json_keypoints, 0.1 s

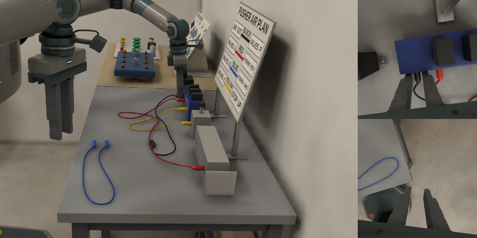R 439 -435 228, 0 0 -100, -29 -96 0, 28. L 652 372 55, 11 2 -99, 15 -99 0, 20. Base. Camera 711 -1226 604, -3 92 -38, 100 7 7
{"right": {"points": [438.3, -434.4, 348.2, 445.5, -411.8, 228.2, 431.6, -457.5, 228.3]}, "left": {"points": [638.3, 370.1, 174.0, 654.9, 352.1, 54.8, 648.9, 392.0, 54.8]}, "base": [0.0, 0.0, 0.000]}

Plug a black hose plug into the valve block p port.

{"right": {"points": [439.5, -434.4, 347.8, 446.7, -411.8, 227.8, 432.7, -457.4, 227.8]}, "left": {"points": [637.3, 369.1, 172.3, 655.3, 347.3, 53.3, 648.2, 394.3, 53.1]}, "base": [0.3, 0.0, -0.001]}
